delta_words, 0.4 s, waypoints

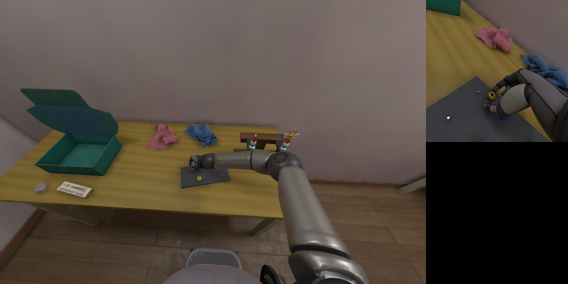R -118 671 396, -38 91 -15, -36 0 93, 15, tips 12 20 104, 13 59 106, 6 37 62, -8 34 55. Base. Camera 695, 0 76 65, 100 0 0

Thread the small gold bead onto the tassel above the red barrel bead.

R right 1 close 10t500507500i500491500m500500499r500500499 B500500499
